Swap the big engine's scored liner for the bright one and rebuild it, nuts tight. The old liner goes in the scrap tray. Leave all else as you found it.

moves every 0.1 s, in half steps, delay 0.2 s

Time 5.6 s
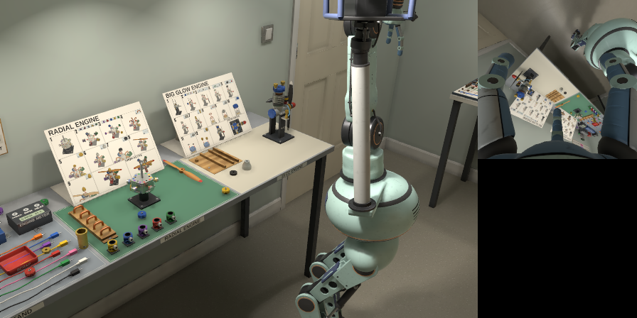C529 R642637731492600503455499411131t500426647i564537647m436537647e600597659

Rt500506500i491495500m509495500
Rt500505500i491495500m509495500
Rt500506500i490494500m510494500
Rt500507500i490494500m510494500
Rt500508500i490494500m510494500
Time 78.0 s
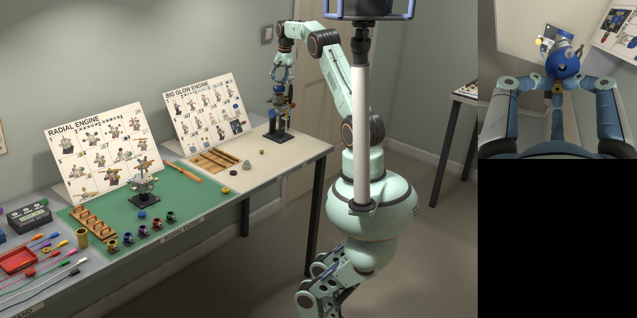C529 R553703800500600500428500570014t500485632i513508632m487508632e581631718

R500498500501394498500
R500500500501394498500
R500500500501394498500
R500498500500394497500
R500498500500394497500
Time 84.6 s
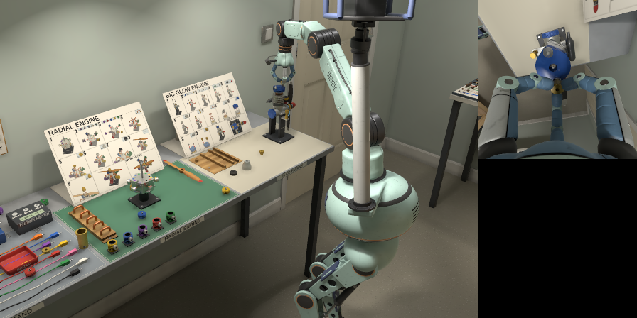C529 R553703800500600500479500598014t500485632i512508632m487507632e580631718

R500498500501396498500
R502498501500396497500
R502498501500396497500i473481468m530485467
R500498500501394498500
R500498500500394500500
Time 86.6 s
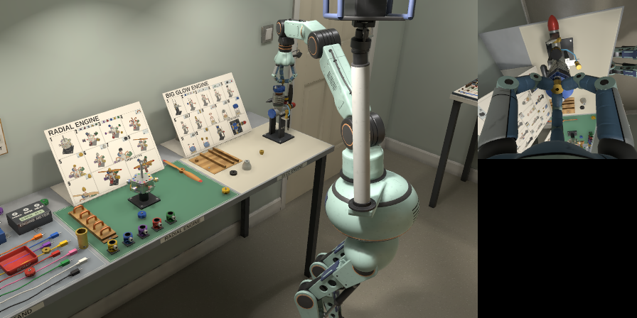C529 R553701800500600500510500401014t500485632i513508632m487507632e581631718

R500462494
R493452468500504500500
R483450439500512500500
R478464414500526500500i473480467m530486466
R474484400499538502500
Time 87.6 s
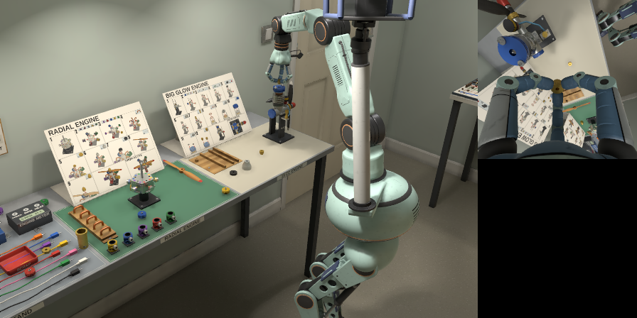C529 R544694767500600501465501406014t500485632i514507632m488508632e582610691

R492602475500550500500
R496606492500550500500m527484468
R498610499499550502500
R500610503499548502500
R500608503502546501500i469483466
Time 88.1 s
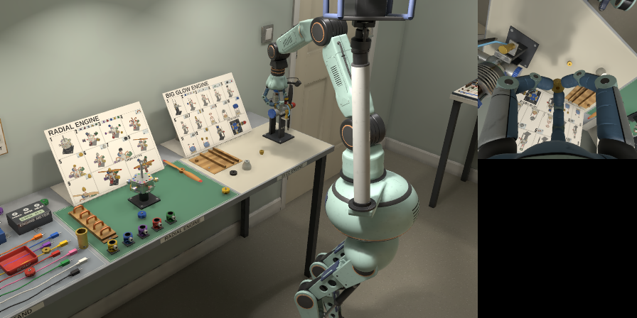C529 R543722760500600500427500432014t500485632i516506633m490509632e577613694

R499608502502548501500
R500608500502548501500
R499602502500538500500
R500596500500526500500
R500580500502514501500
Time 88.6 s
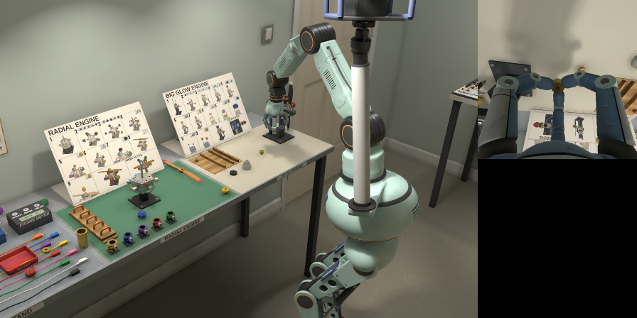C529 R543751760500600500405500468014t500485632i516506633m490509632e570625706

R500562500
R500546500t500522482i469484465m526483468
R500532500
R500520500
R500512500
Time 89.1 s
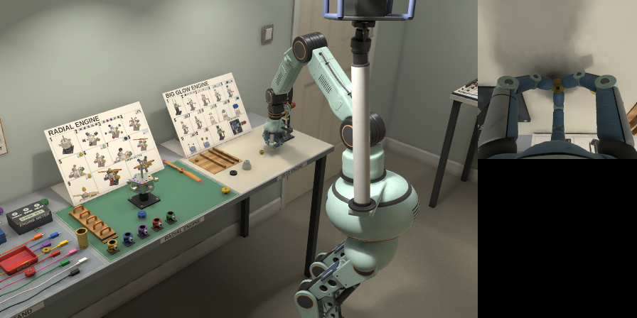C529 R543767760500600500403500474014t500485632i515506632m490508632e566634713

hold
hold
Rt500512492i481490485m515489486
Rt500501500i499499500m501500500
Rt500498500i501501500m499501500
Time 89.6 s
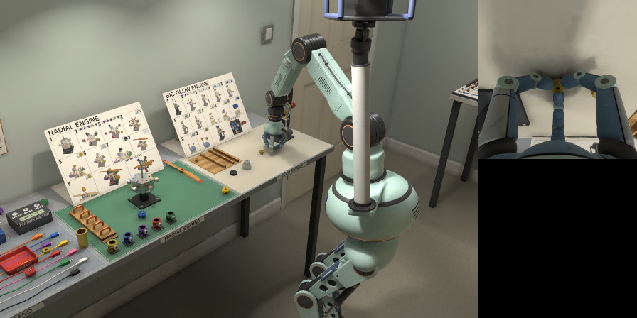C529 R543768760500600501403500474014t500485632i515506632m490508632e566635713

Rt500496500i503502501m497502500
Rt500494500i504503500m494503500
Rt500495500i503504500m493502500
Rt500498501i501503500
Rm497500500
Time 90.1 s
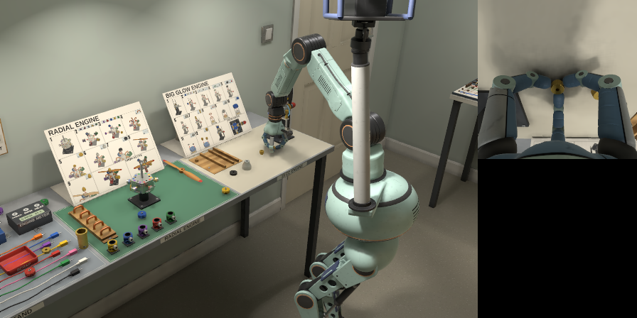C529 R542768760500600501403500474025t500478632i519509633m484511632e566635713

Rt500501500
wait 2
R500482500t500502500i498499499m501499500
R500462500t500504498i494497497m505497498
R500438500t500501499i497499498m502499499
R501418498t500499501i501500501m500500501
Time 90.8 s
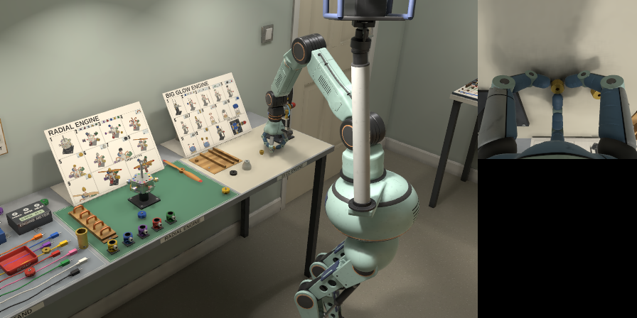C529 R542766760500600501403500474026t500480632i518510632m482511632e567633711

R501404498
R501400498t500499501
R500398500
R500400500
R500400500
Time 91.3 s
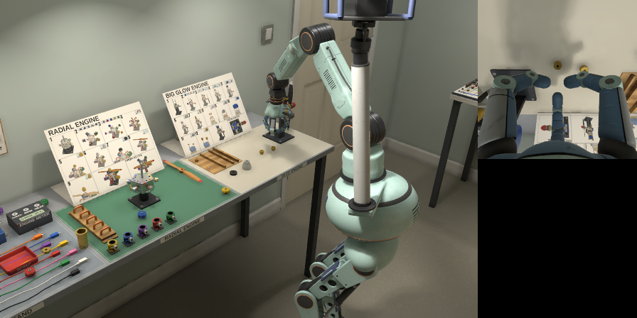C529 R543742760500600501403500474024t500480633i518510633m483510633e574619701

R500396500
R501396498
R502398501
R501402511
R499406526
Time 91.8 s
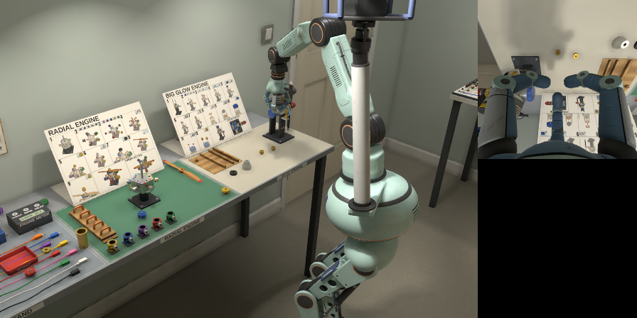C529 R543714760500600501403500474024t500480633i518510633m483510633e580610690

R501418548
R502438569
R504468589
R503496596
R504524589
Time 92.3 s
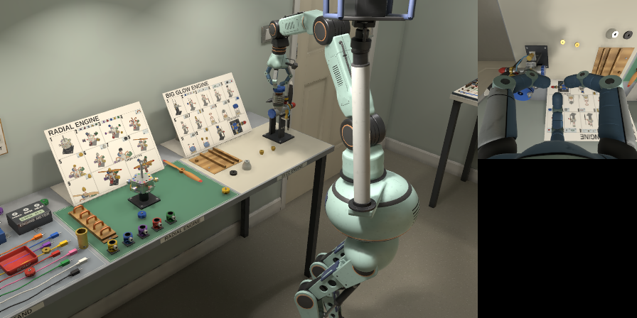C529 R543692772500600501403500474024t500480633i518510633m483510633e580614697

R501542574
R500552547
R499552523
R501542508
R500530503
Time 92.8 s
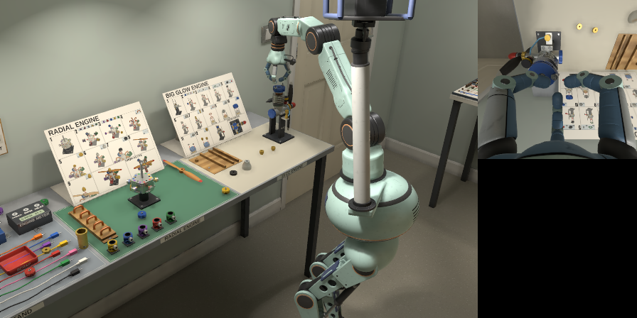C529 R543700791500600500403500474024t500480633i518510633m483510633e577626711

R500520500
R500512500
R500506500
Rm499500500
hold
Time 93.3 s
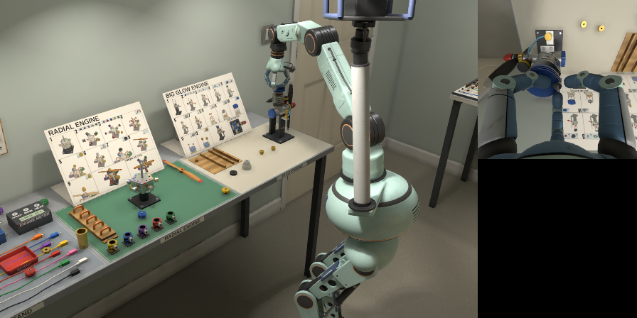C529 R544706791500600501403500474024t500480632i518510633m483510632e577627712

Rt500499501
hold
R498500499
R498498499m499500501
R500498500t500499501
Rt500499501
hold
Rt500501500
Rt500505500i495498500m505497500
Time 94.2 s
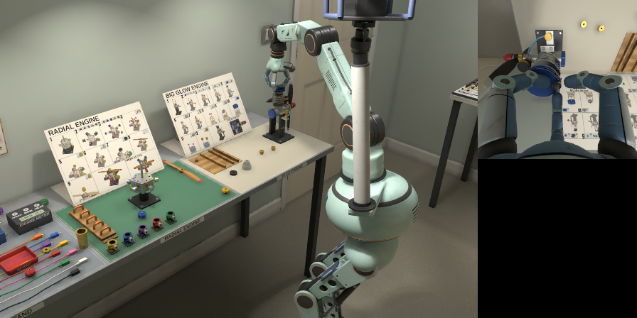C529 R544706791500600501403500474025t500479633i518510633m482510633e577627712

hold
Rt500505500i495498500m505497500
Rt500504500i495497500m505497500
Rt500504500i495497500m505497500
Rt500504500i495497500m505497500
Rt500500499i499499499m501499499
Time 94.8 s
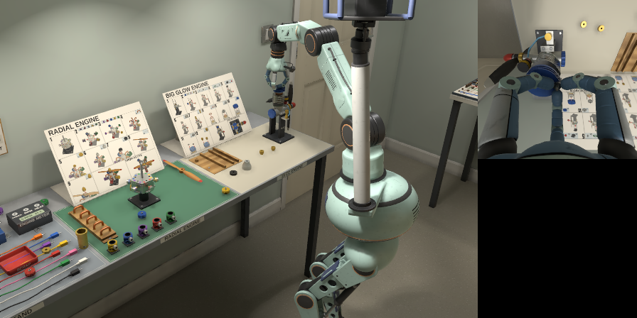C529 R544706791500600500403500474010t500486633i511507633m489506633e577627712

Rt500502498i496498497m504498497
Rt500503497i495497495m505497495
hold
Ri496497497m504498497
hold
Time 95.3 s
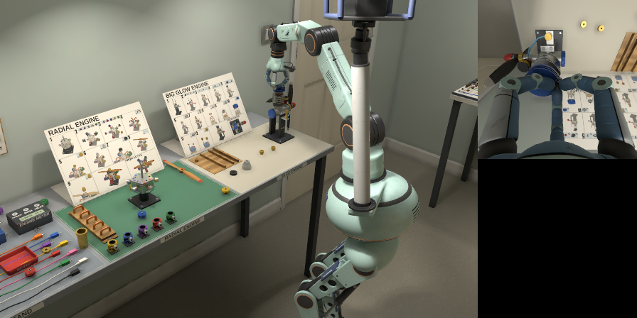C529 R544706791500600501403500474008t500487632i510506632m490505632e577627712

hold
R500496500
R500492500
R500486500
R500480500
R500470500
R502462494
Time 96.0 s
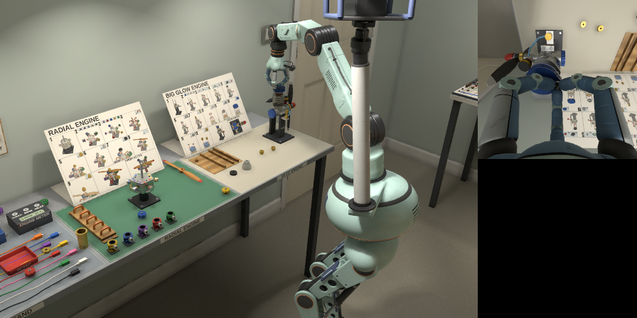C529 R544704791500600500403500474008t500487632i510506633m490505632e577627711

R515454476
R530452452
R543468429
R552492416
R552520416
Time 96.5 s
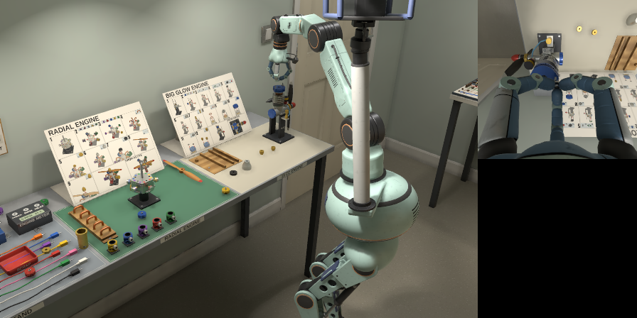C529 R548693784500600501403500474008t500487632i510506633m490505632e581616701

R549542423
R542562434
R536576441
R530586452
R526590459
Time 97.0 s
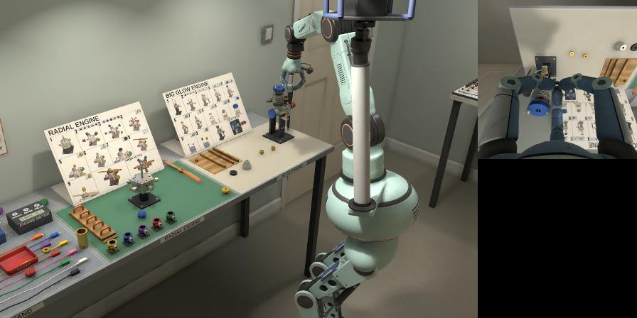C529 R561703763499600501403500474008t500487632i510506633m490505632e587606686

R521596465
R520600470
R515600476
R514602480
R509602486
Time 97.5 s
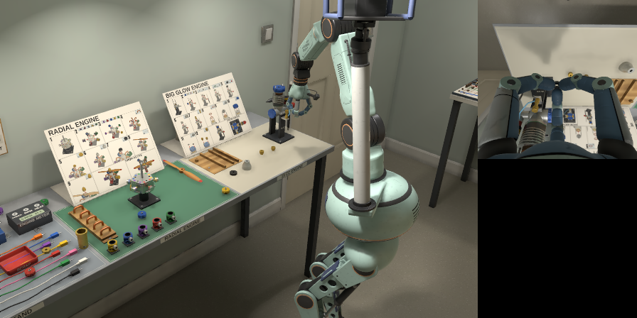C529 R567729753500600500403500474008t500487632i510506633m490505632e586609691

R506604490
R502598494
R500588500
R500576500
R500560500
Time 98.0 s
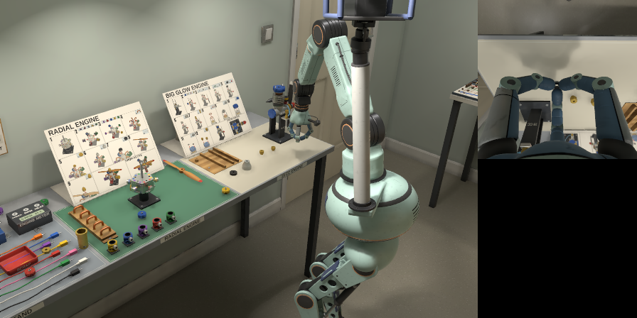C529 R569756750500600500403500474008t500487632i510506633m490505632e580621706

R500544500
R500530500
R500518500
R500510500
R500506500
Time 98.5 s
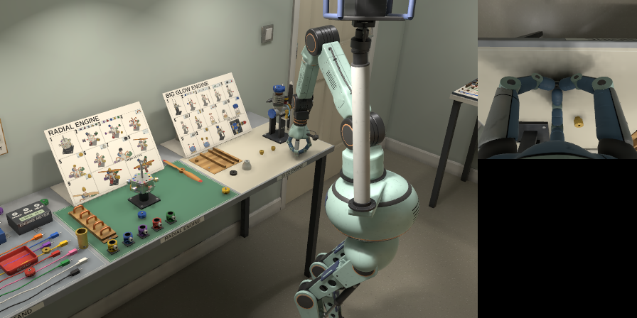C529 R569769750500600500403500474008t500487632i510506632m490505632e577628713

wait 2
Rt500501499i498498498m502499499
Rt500500501i499500500m501500500
Rt500498500i502501500m498501500
Rt500495500i504502500m496502500
Rt500493501i507504501m493504501
Rt500493501i507504501m492505501
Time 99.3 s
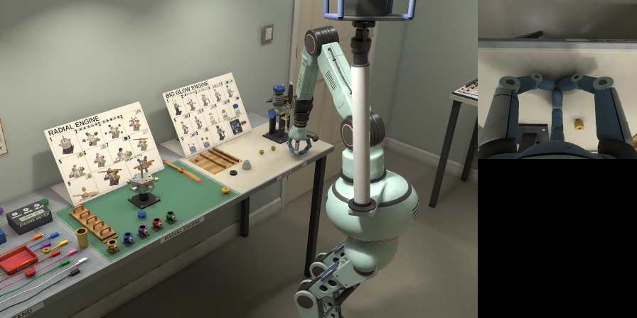C529 R569770750500600501403500474011t500485631i511507631m489506632e577628713

R500502500t500494502i507504502
Rt500495501m495504501
Rt500496502i504503502m496503501
Rm497502502
Rt500501501i501501501m500500501
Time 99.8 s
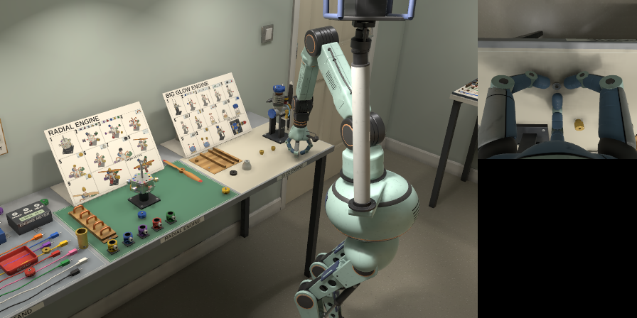C529 R569770750500600501403500474026t500478632i517510631m481511632e577628713

Rt500504499i497498499m504497498
Rt500505499i496498499m505497498
R500492500
R500474500
R500446500t500497502i503501502m497502502
R500420500m497502502
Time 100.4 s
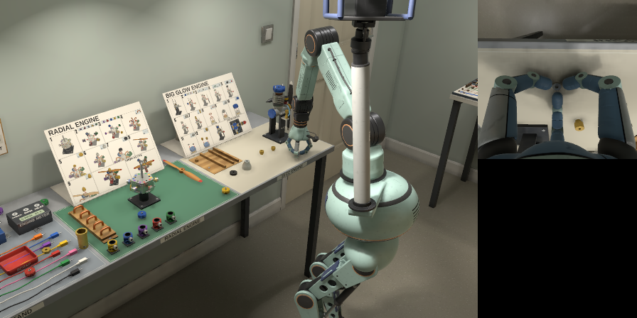C529 R569768750500600501403500474018t500483631i515509631m485509630e578626712

R500402503
R498396506
R496394515
R492396522
R490398531
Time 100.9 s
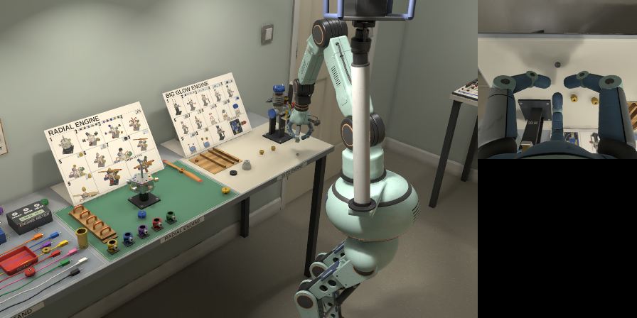C529 R569745751500600501403500474024t500480633i518510632m483510632e584613697

R488400537
R487402541
R484404544
R483406548
R483410551
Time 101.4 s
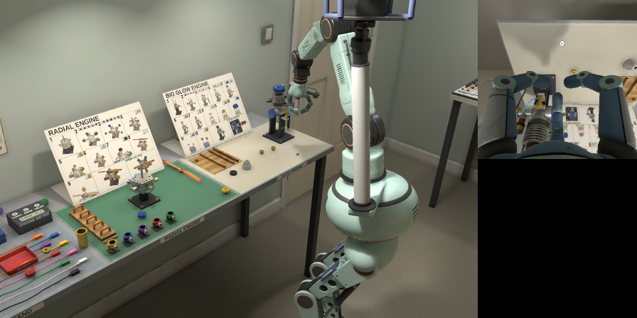C529 R566717761500600501403500474024t500480633i518510632m482510632e587608689

R480418561
R475426573
R472446583
R468468594
R469498596
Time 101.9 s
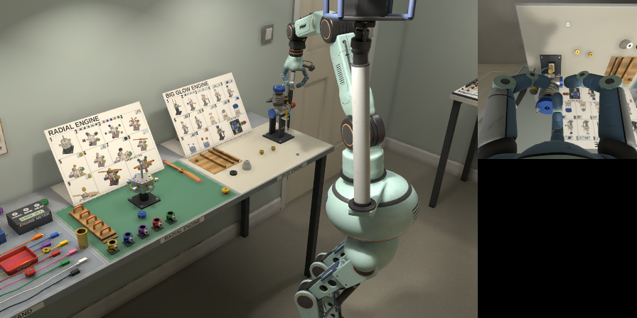C529 R560694777500600500403500474024t500480633i518510632m482510632e585613698

R470524589
R476542569
R485554542
R493552520
R498538506
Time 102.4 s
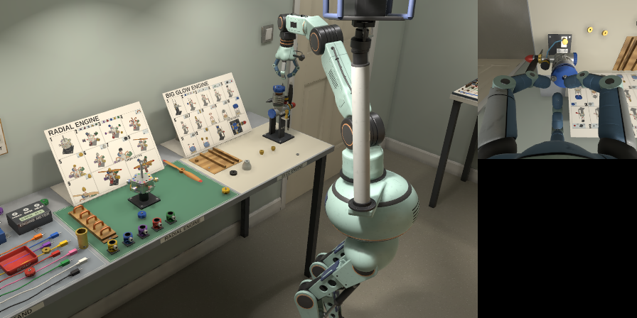C529 R553698799500600500403500474024t500480633i518510632m482510632e581630717

R499526502
R500516500
R500510500
hold
hold
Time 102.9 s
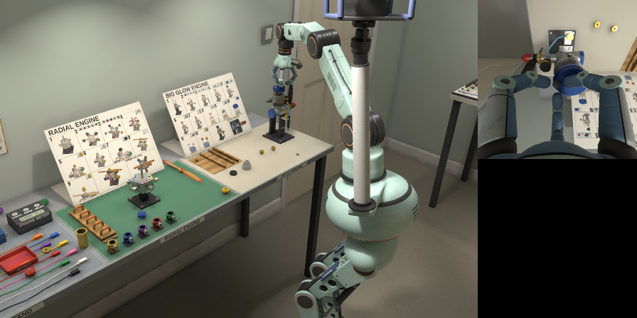C529 R552706800500600500403500474024t500480633i518510632m482510632e580632718

hold
Rt500506500i496498500m504498500
hold
Rt500505500i496498500m504498500
Rt500504500i496498500m504497500
Rt500504500i496498500m504497500
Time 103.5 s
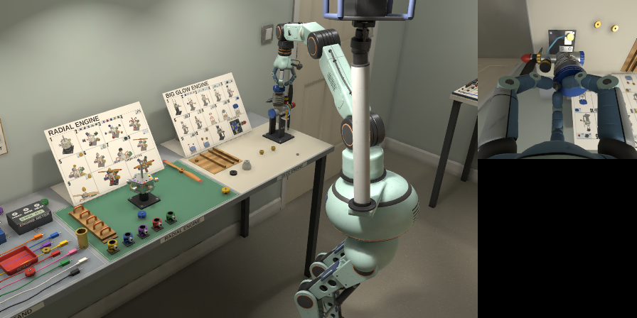C529 R552706800500600500403500474016t500485633i514508633m486509632e580632718

Rt500504500i496498500m504497500
Rt500499500i496498500m504498500
Rt500501499i499499499m501500499
Rt500503497i496498497m503498497
Rt500504497i496498496m504498497
Ri496498497
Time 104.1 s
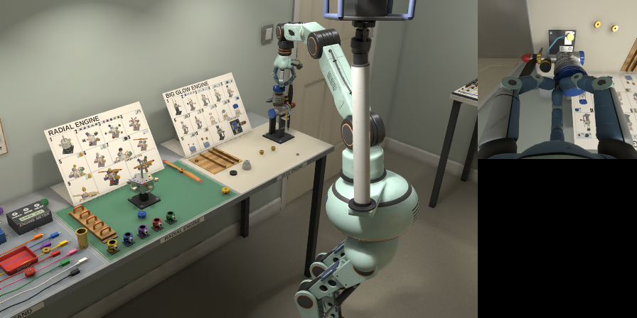C529 R552706800500600501403500474009t500487633i511506633m489506633e580632718

hold
hold
R500496500
R500490500
R500484500
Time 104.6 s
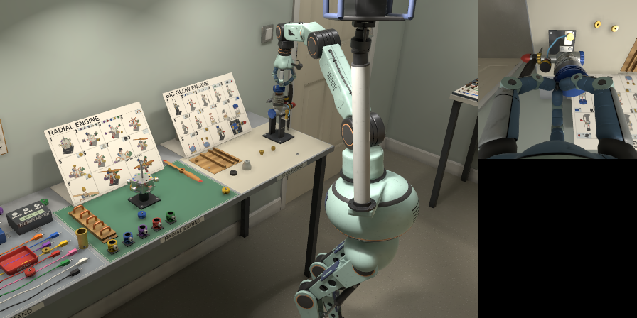C529 R552706800500600500403500474008t500488632i510506632m489506632e580632718

R500480500
R500470500
R500462494
R506456468
R511456437
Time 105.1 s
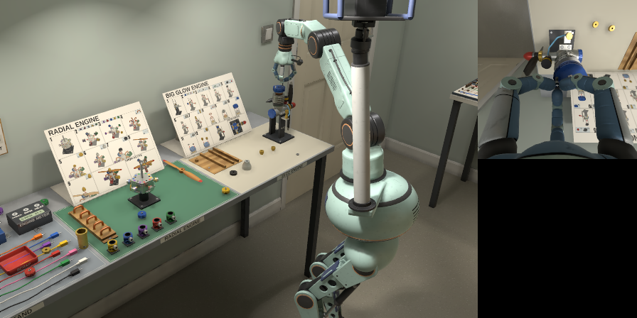C529 R552699800500600501403500474008t500488632i510506632m489506632e581630717

R515466411
R517484399
R516504396
R517520402
R515546411
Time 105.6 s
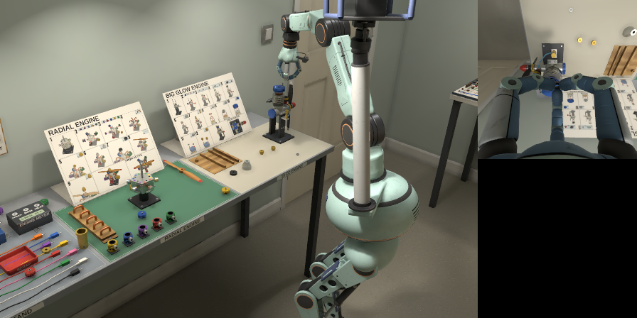C529 R556693777499600501403500474008t500488632i510506632m489506632e585612696

R512570429t500503499m504497497
R508588457
R502600478
R501606493
R501608498
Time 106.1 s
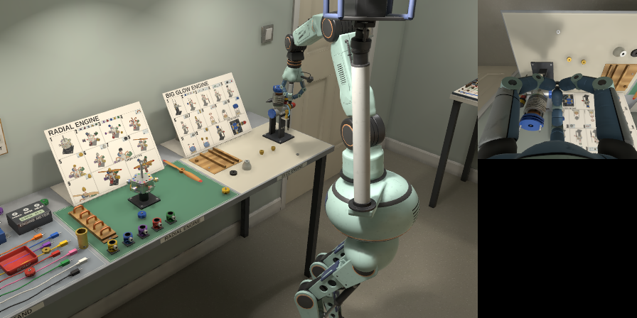C529 R559712760500600501403500474008t500488633i510506632m489506632e586607688

R500606500
R499606502
R499608502
R499604502
R500600500
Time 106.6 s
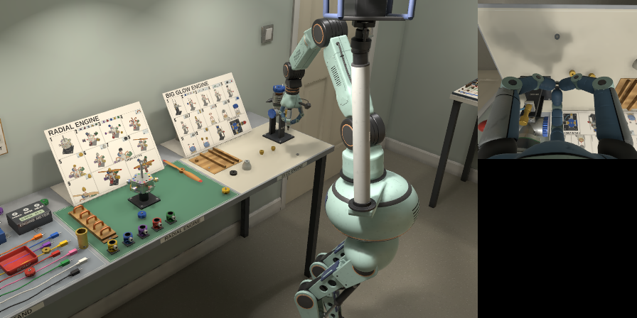C529 R559742760500600500403500474008t500488633i510506632m489506632e580617702

R500592500
R500578500
R502564501
R500544500
R500532500
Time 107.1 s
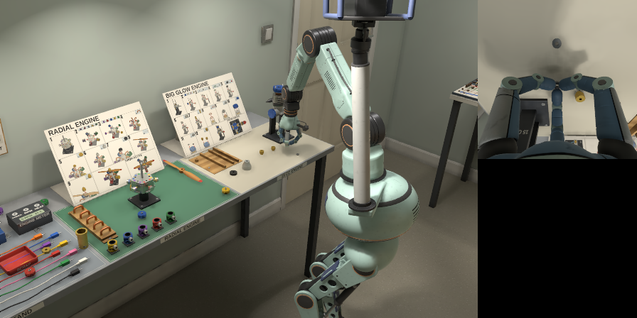C529 R559765760500600500403500474008t500488633i510506632m489506632e575630713

R499518502
R500510500i497497498m505497496
R500506500
hold
R500506500
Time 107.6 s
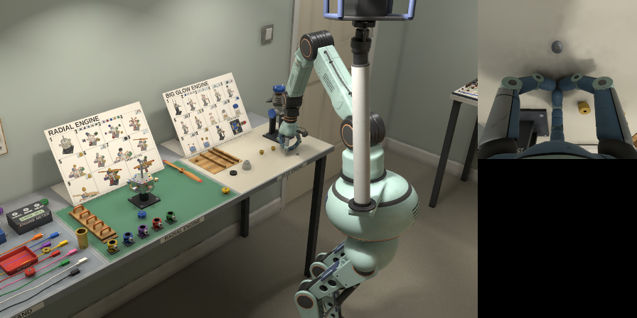C529 R559769760500600501403500474008t500488632i511506632m489506632e574633715

hold
Rt500502499i498498498m504497497
Rt500501500i499499500m501499500
Rt500499500i501501500m499501500
Rt500496500i503502500m497502500
Rt500494500i505503500m495503500
Rt500493501i506504501m493504501
Rt500493501i507504501
Rm495503501
Rt500496501i505502501
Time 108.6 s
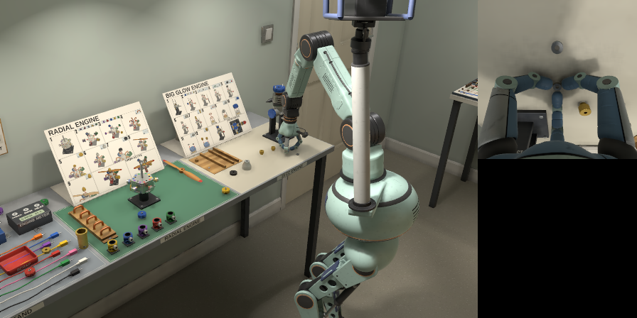C529 R559770760500600501403500474021t500481632i516509632m483509632e573633716

Ri503502502
Rt500499501
Rt500503500i498499500m503499499
Rt500505499i496498498m505497498
R500500500t500504499
R500482500t500498502i502501502m498501502
R500460500t500486509i512507509m488507509
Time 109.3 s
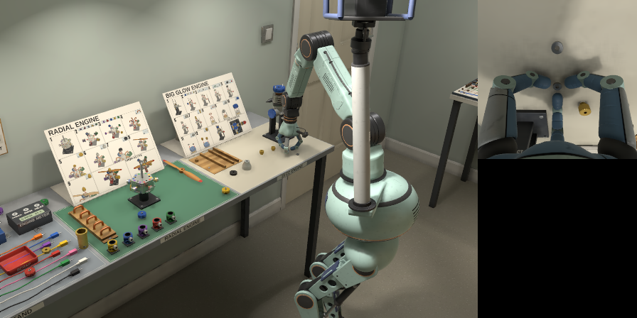C529 R559770760500600500403500474021t500482631i516510631m484509631e574633716

R501430498t500478511i518511512m481511512
R501408498t500483507i516509508m484509508
R500396497i509505504
R501392498i504502501
R501390498t500499500
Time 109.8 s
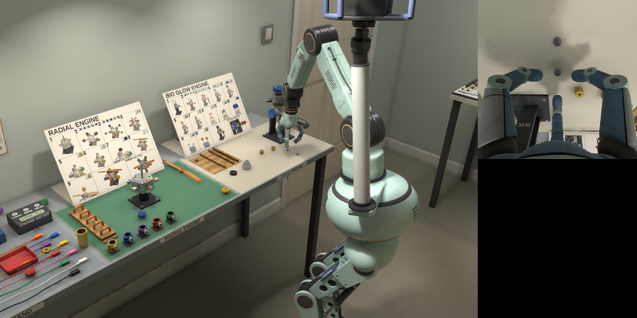C529 R559753760500600501403500474059t500462642i533519642m467519642e578621706

R500390500
R498394499t500498500
R500392500
R500392500
R498394506
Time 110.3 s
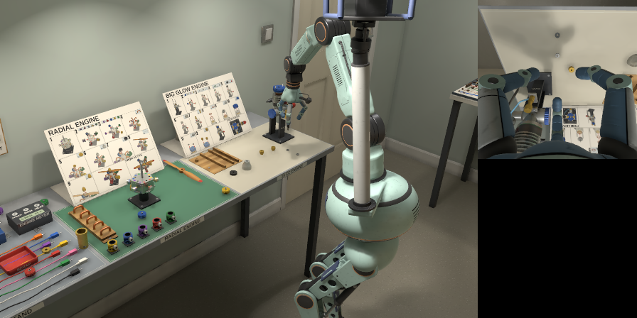C529 R559723760500600501403500474064t500460642i535520643m465520642e584609691

R494398523
R488406542
R479430566
R472454586
R469484599
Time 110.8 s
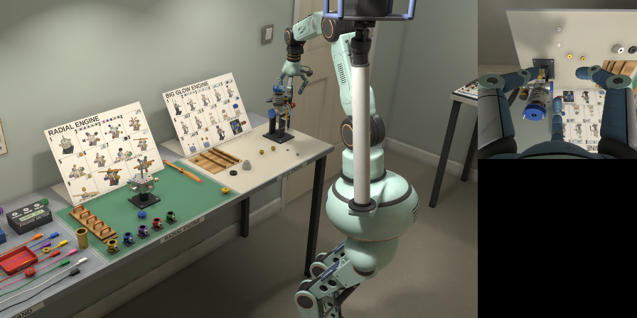C529 R557696766500600501403500474064t500459642i535520643m465520642e586608689

R468508604
R471534591
R477552574
R484562547
R491562524
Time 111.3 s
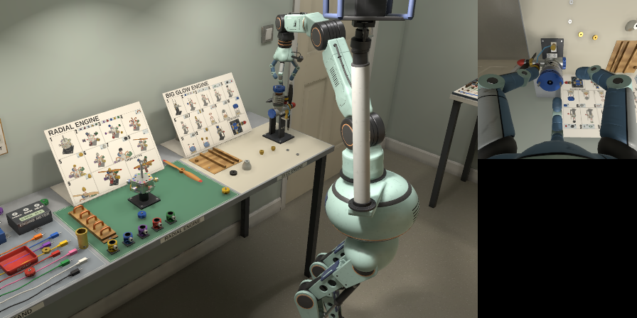C529 R550696791500600500403500474064t500459642i535520643m465520642e580625712

R498548509
R500534503
R500516500
hold
hold
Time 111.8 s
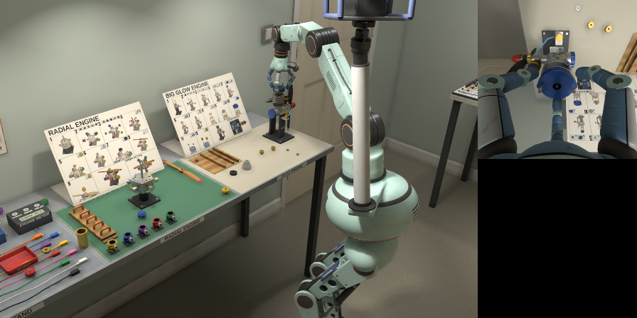C529 R548708796500600500403500474064t500459642i535520643m465520642e578630715

Rt500503498i496498494m504498494
Rt500506493
Ri496498494m504498494
Ri496498495m504498495
Rt500500501i496497496m504497496
Rt500499505i498498500m502499500
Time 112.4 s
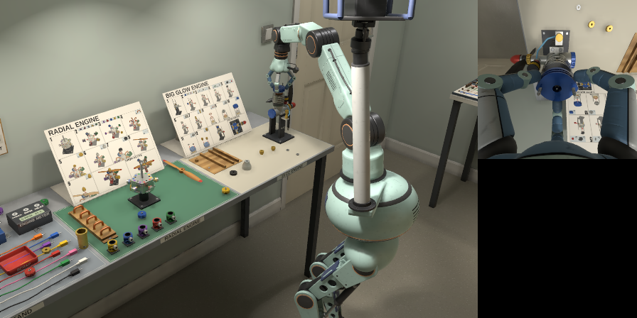C529 R548708796500600500403500474054t500465636i530518636m470518636e578629715

Rt500504503i494497500m506497500
Rt500510499i489494498m511495498
Rt500511497i488494496m512494496
Rt500510496
Rm510493495
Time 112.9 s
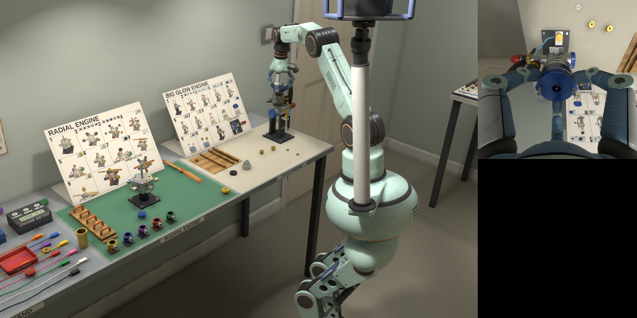C529 R548708796500600500403500474050t500465640i528516636m472516635e578629715

Rm510493496
Ri490493496
hold
R500498500
R500494500
R500488500
R500484500
